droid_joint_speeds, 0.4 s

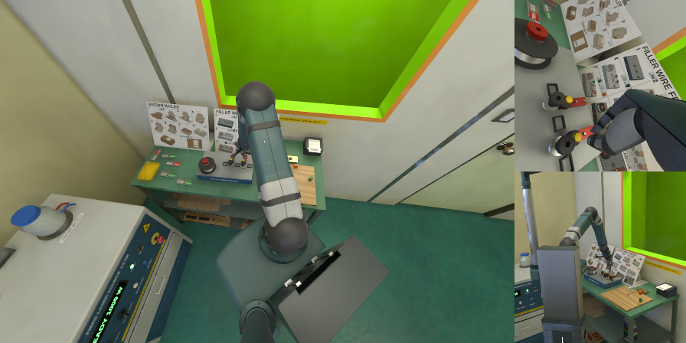R joints 19 50 107 -12 -14, 589 -176 1002, -8 -13 -99, 99 -13 -6, 0, tips 15 36 124, 16 55 126, 6 43 74. Torso joints 857. Base. Head -35 56. Camera -1 132 1797, 46 -32 -83, -57 -82 0

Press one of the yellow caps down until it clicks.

[0.06, 0.21, -0.16, 0.07, 0.86, 1.00, 0.000, 0.012, 0.000, 0.001, -0.004, 0.000, 0.000, 0.000, 0.000, 0.000, 0.000, 0.000, 0.000, 0.00, 0.00]
